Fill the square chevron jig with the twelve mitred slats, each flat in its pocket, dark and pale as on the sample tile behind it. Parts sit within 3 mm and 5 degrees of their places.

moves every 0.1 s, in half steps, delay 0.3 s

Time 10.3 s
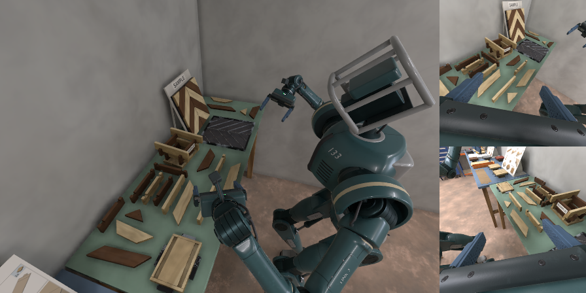C540 R562637473440548436422482560110e652661509 L497627356482546587598504518110e551658285

hold
R500496500 L500496500
R500484500e500484500 L500484500e500484500
R500468500e500466500 L500468500e500466500
R500454500e499456502 L500452500e498454499
R500448500e496454505 L500448500e495452502
R500452500e496456503 L500452500e497454501
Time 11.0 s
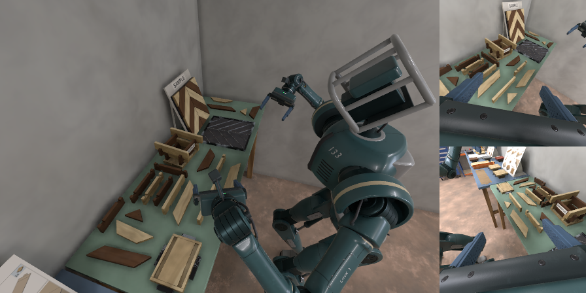C540 R562633473440548436422482560110e652657509 L497624356482546587598504518110e550655285

R500456500e500458500 L500458500e500458500
R500458500e500458500 L500458500e500458500
R500460500e501458498 L500460500e500460500
R500460500e501460498 L500462500e502460501
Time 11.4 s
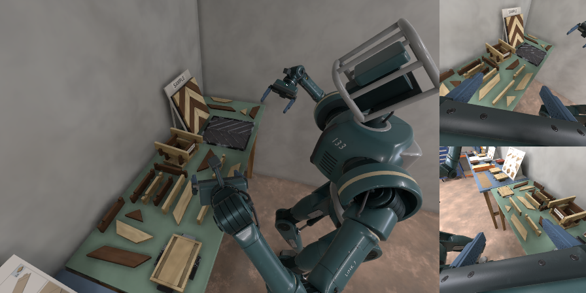C540 R562623473440548436422483560110e652648510 L497613356482546587598504518110e550645285

R500458500e501458498 L500460500e503458499
R500464500e504460495 L500464500e505460498
R500480500e507472494 L500478500e505474498
hold
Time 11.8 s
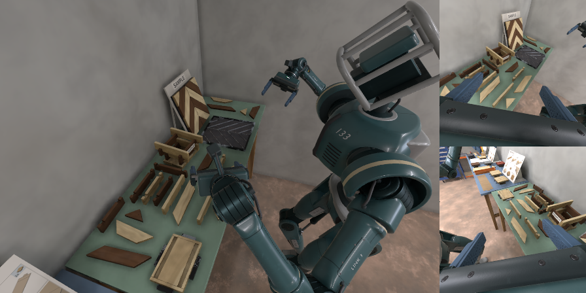C540 R562614473440548436422482560110e652638510 L497604356482546587598504518110e550636285

hold
hold
hold
hold
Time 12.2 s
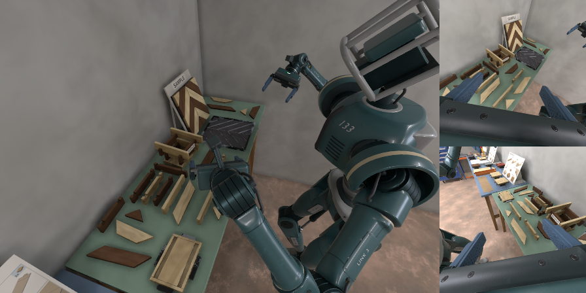C540 R562612473440548436422482560110e653635509 L497602356482546587598504518110e551633285

B502499499
B509495497
B519489494
B530482491
B539477488
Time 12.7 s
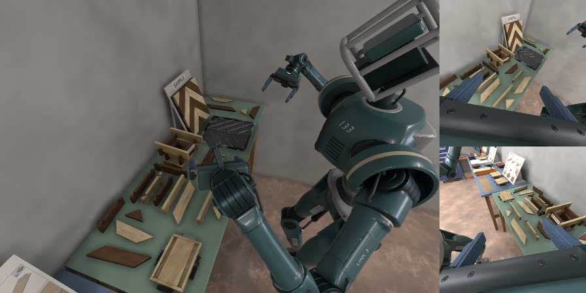C540 R562611474440548436422482560110e652635510 L497602356482546587598504518110e549633286

B547472486
B553469484
B556467483
B557466482
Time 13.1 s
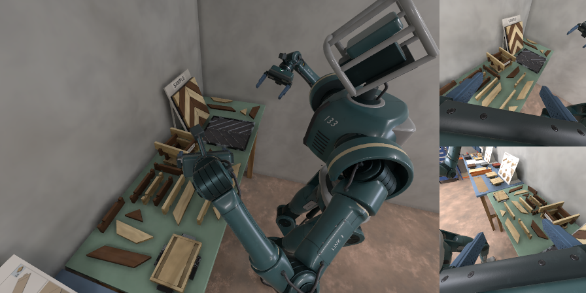C540 R553611486438548438424482563110e642635521 L484602370484546587599504515110e532633300

B557466482
B553469483
B547472485
B541476487
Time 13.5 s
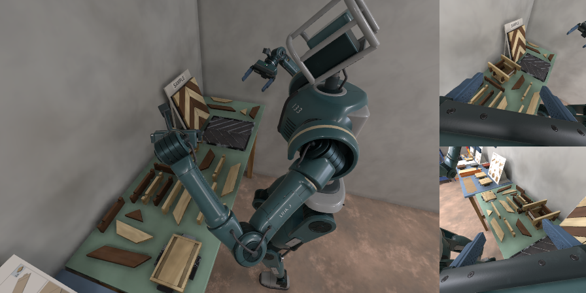C540 R537611508435548441427482566110e628635538 L463602396489546588599504510110e507633324

B532481490
B522487493
B511493497
hold
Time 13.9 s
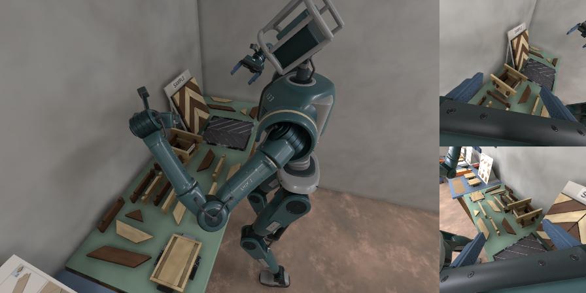C540 R525612527432548444430483570110e619635552 L446602418493546588600504506110e489633342

hold
hold
hold
hold
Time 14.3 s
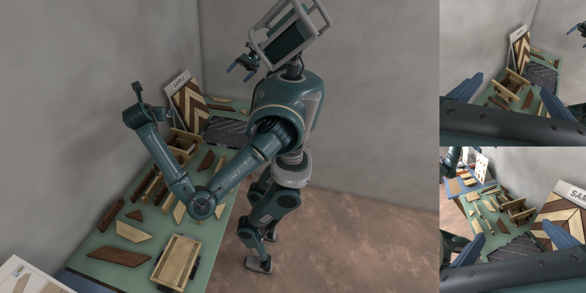C540 R523611531432548445431482570110e617635554 L443602423494546588600504505110e486633345

hold
hold
Re491508500
Re479522499
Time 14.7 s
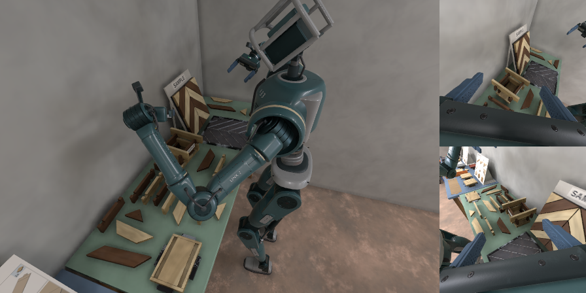C540 R523611531432548445431482570110e617635554 L443602423494546588600504505110e486633345

Re470532499
Re465534499
Re461534497
Re460532496
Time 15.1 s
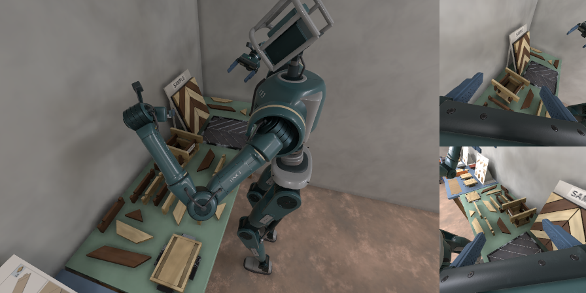C540 R523611531432548445431482570110e613639554 L443602423494546588600504505110e486633345

Re469524496
hold
hold
R492500512503494495460 L497498496498492499460
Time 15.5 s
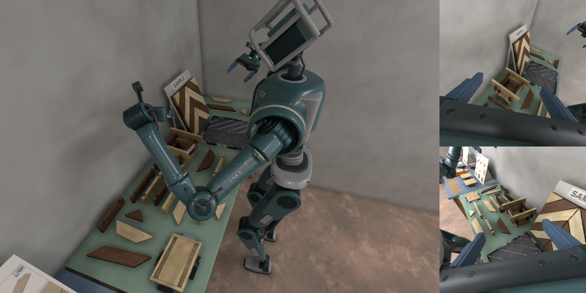C540 R523611531432548445431482570110e606645553 L443602423494546588600504505110e486633345

R482504525508490488460 L494498493494484499460
R458524533510486485460 L488508479490474498460
R436548532510484483463 L482524463486466496460
R423566508510486485500 L474544443485464495500
